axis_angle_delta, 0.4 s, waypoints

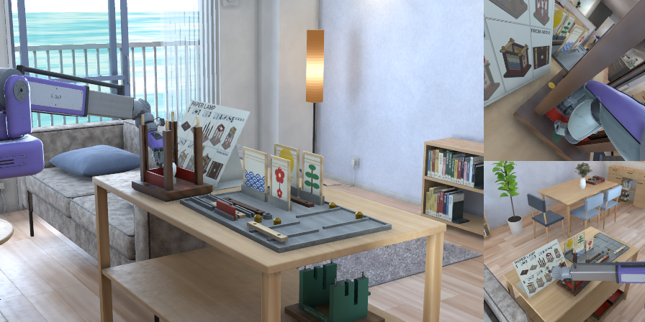R 693 281 847, 2 -2 -100, 17 -99 2, 18, tips 15 31 122, 24 64 123, 7 64 123, -9 31 77, -18 32 69. Base. Camera -449 -1935 1399, 54 82 -21, 83 -55 -1

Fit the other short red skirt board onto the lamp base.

position: -0.1 -0.1 15.2; gripper: 1.8; thumb: 0.0 0.1 0.0; index: 0.0 0.0 0.0; middle: 0.0 0.0 0.0; ring: 0.0 0.0 0.1; little: 0.1 0.0 0.2
base: 0.0 0.0 0.0
